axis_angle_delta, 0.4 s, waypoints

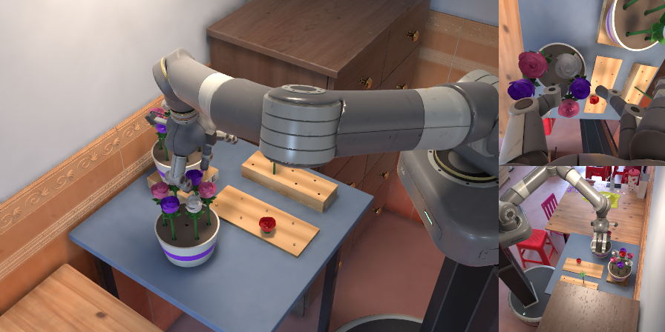R 553 -251 987, -6 -9 -99, -60 -79 11, 51, tips 0 -38 176, 30 124 157, 0 36 178, -30 124 157. Base. Camera 574 713 1827, -11 -75 -65, -99 15 0

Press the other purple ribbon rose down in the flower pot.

position: 0.3 0.0 -0.1; gripper: 5.1; thumb: 0.0 0.0 0.0; index: 0.0 0.0 0.0; middle: 0.0 0.0 0.0; ring: 0.0 0.0 0.0
base: 0.0 0.0 0.0
